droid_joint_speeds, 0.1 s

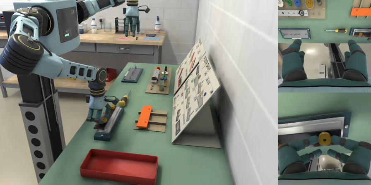R joints 74 66 -112 127 -120 66 -15, 322 -231 43, 0 0 -100, -10 -100 0, 23, tips 19 -19 109, 19 20 109, -19 14 107, -19 -14 107. L joints 113 59 -91 121 -70 100 -26, 381 199 355, 0 0 -100, 0 -100 0, 112, tips 19 66 131, 19 -66 131, -19 -66 131, -19 66 131. Torso joints 842. Base. Camera 638 -1050 577, -16 90 -41, 98 18 0

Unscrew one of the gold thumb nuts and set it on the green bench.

[0.25, 0.04, -0.24, -0.07, 0.12, -0.11, -2.30, 0.93, 0.000, 0.000, 0.000, 0.000, 0.000, 0.000, 0.000, 0.000, 0.000, 0.000, 0.000, 0.000, 0.00, 0.00, 0.00, 0.00, 0.00, 0.00, 0.00, 0.00, 0.000, 0.000, 0.000, 0.000, 0.000, 0.000, 0.000, 0.000, 0.000, 0.000, 0.000, 0.000, 0.000, 0.000, 0.000, 0.00]
